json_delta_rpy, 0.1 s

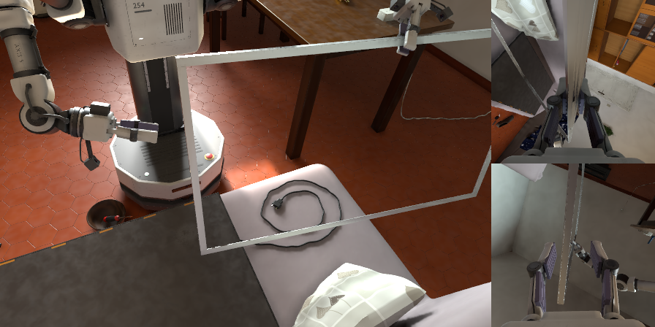R 673 -170 940, 33 92 -21, -88 22 -43, 49. L 767 417 1098, 69 -53 -50, 52 -11 84, 12. Camera 1263 -254 1465, -59 33 -73, 43 90 7

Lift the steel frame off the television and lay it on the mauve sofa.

{"right": {"position": {"x": 1.8, "y": 5.7, "z": -7.8}, "rotation": {"roll": 3.5, "pitch": 0.5, "yaw": 1.4}}, "left": {"position": {"x": -1.1, "y": 3.0, "z": 0.6}, "grip": 0.07}}
